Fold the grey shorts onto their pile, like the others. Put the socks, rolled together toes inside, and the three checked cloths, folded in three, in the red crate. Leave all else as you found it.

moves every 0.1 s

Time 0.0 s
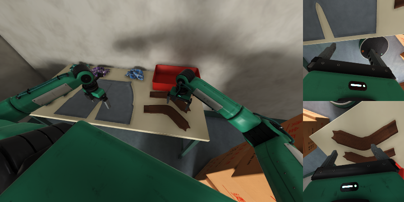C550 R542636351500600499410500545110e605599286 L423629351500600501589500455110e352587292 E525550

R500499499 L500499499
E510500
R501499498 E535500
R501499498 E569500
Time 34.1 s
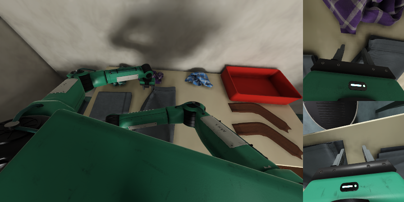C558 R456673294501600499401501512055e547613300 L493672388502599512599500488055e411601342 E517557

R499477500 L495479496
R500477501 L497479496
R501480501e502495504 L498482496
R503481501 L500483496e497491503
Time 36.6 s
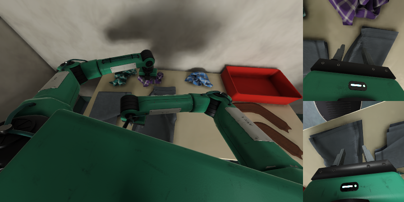C558 R480645301501600500403501523055e571602307 L495646382502599512599500484055e407590345 E517557

R520496503500516501500e522488502 L498497499500505500500
R520496504500517500500e522491500 L498497499500506500500
R520495504500517500500e520498497 L498498499500506501500
R519495504500517500500 L498497499500505501500
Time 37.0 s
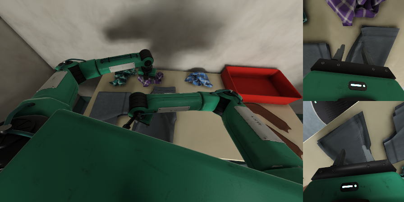C558 R488644303501600500411500546055e580599306 L494645382503599511597500476055e405590345 E517557

R520495505500517500500 L498498499500505500500
R520496505500517500500 L498497499500505500500
R519496505500517500500 L498498499500505500500
R519496505500517500500e519493497 L499498499500505500500
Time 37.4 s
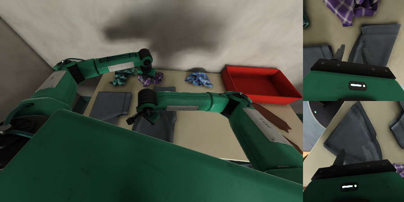C558 R496642305500600500426500568055e588600304 L493645382503599511595500469055e404589344 E517557

R519496505500517500500e520485500 L499498499500506500500
R518496506500517500500e520489498 L498497499500506500500
R518497506500517500500 L498498499500505500500
R518497506500517500500 L499498498500505500500
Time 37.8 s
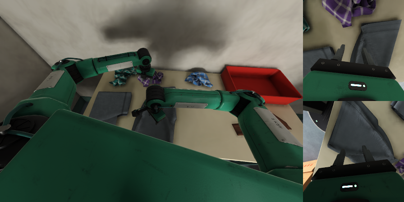C558 R504641308500600500446500584055e596596302 L492644382504599510592500461055e403588344 E517557

R518497506500516500500 L500498498500505500500
R518496506500516500500 L499498499500505500500
R517497506500517500500 L499499499500506500500
R516497507500517500500 L499499499499506500500
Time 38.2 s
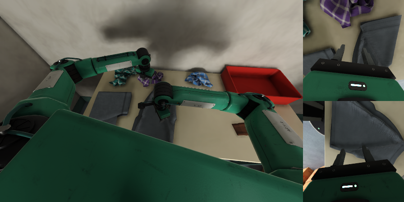C558 R512639311500600500469500595055e602596299 L492644382505599510589500454055e402588344 E517557

R517498507500517500500 L500498499499505500500
R517498507500517500500 L500498499500505500500e502496502
R516498507500517500500 L500499498500505500500
R516499507501517500500 L500499498500505500500
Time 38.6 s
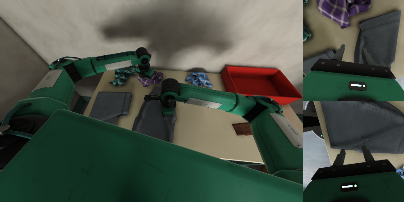C558 R519639315500600499494501600055e608597295 L491644382506599508585500447055e401587344 E517557

R516500508501517500500 L500499499500505500500
R515499508500517500500 L500498499500506500500
R515499508500517500500 L500499499500506500500
R515499508500517500500 L501499499500506500500
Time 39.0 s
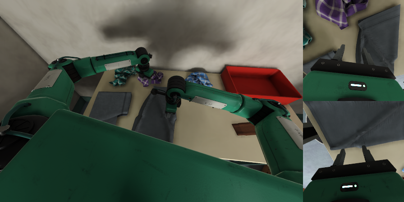C558 R525639318500600500520500598055e613598292 L491644382506599508580500440055e401587344 E517557

R516499509500517500500 L501499499500506500500
R516499509500516500500 L501499499501506500500
R517500509500516500500 L501499499501506500500
R517500510500517500500 L501499499500506500500
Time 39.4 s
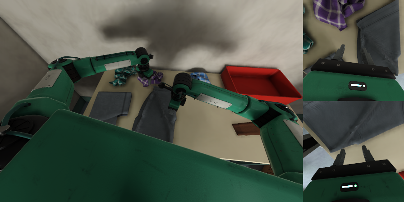C558 R531639322500600500541500591055e617598288 L491644382507599508575500434055e401586344 E517557

R517499510500517500500 L501499499500506500500
R516499510500517500500 L501500499500506500500
R516499510501517500500 L501500500500506500500
R516500511501517500500 L502500500500506500500
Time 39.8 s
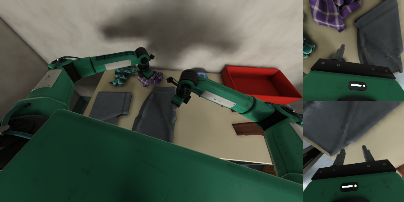C558 R539639327500600500565500576055e621598285 L492644382508599507568500426055e401586344 E517557

R516499511500517500500 L502499499500506500500
R515499511500517500500 L502500499500505500500
R514500510500515500500 L501500500500505500500
R509500506500509500500
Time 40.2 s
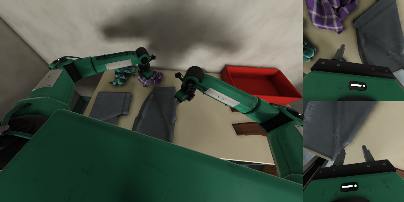C558 R546639332500600500582500557055e623599283 L492645383508599506561500421055e402586344 E517557

L500499499501501500500
hold
hold
hold
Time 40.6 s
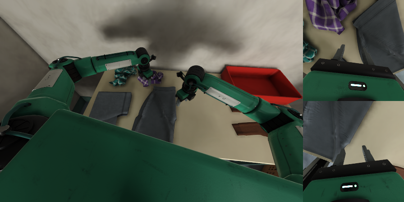C558 R547639333500600500583500555055e623599282 L492645383508599506560500420055e402586344 E517557

hold
R506499504500508500500 L501499499500503500500
R511499510500515500500 L502500500500505500500
R513499512500517500500 L502500500500506500500
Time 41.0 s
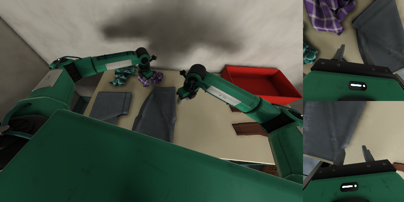C558 R550639336500600500590500543055e624599282 L493645383509599506557500418055e402586344 E517557

R513499512500517500500 L502500500500506500500
R511499512500517500500 L501500500500506500500
R510499512500517500500 L501500500500506500500
R508499512501517499500 L502500500500506500500
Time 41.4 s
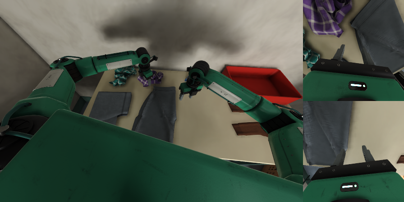C558 R554639342500600500598501518055e624599282 L493645383509599505549500413055e402586345 E517557

R508499512501517499500 L502501500500506500500
R506499512500517500500 L502501499500506500500
R505500512500517500500 L502501499500506500500
R503500512500516500500 L502500500500506500500
